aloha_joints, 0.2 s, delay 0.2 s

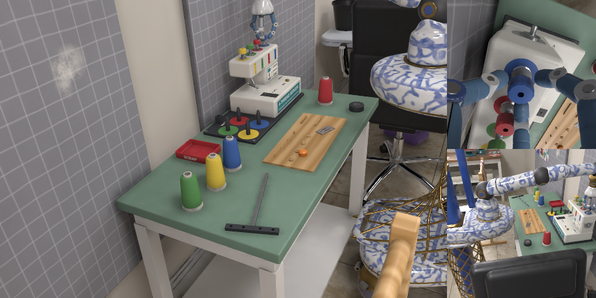R joints 21 71 57 35 -52 88 -162, 700 -76 997, 0 1 -100, -98 19 0, 33, tips 0 -24 147, 21 12 147, -21 12 146. Torso joints 585. Base. Camera -97 1457 1470, 49 -71 -50, -85 -52 -10
[0.373, 1.241, 0.994, 0.608, -0.910, 1.538, -2.826, 0.23, 0.000, -0.024, 0.147, 0.021, 0.012, 0.147, -0.021, 0.012, 0.146, 0.585, 0.000, 0.000, 0.000]

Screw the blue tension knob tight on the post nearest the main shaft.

[0.374, 1.240, 0.991, 0.611, -0.908, 1.534, -2.810, 0.17, 0.000, -0.018, 0.147, 0.016, 0.009, 0.147, -0.018, 0.010, 0.147, 0.585, 0.000, 0.000, 0.000]
